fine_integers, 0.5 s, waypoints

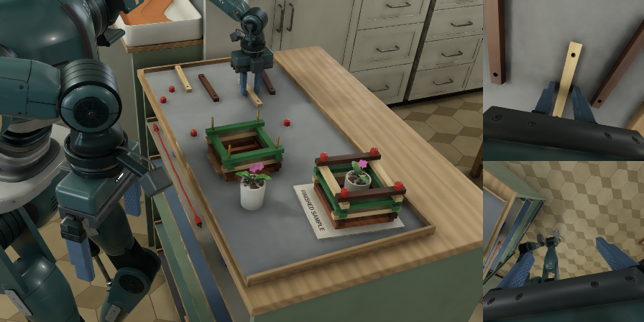R 367 -311 290, 0 0 -100, 0 -100 0, 110. L 294 562 28, 0 1 -100, 77 64 1, 31. Base. Camera 651 -709 781, -22 76 -61, 95 31 5
36658,-31085,29031,-31415,9,-6,11000,29420,56215,2797,-13317,-28423,-110,3076,0,0,0

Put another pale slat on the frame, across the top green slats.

36661,-31086,29027,-31414,9,-5,11000,29445,56230,2746,-13322,-28421,-113,0,-13,-3,0
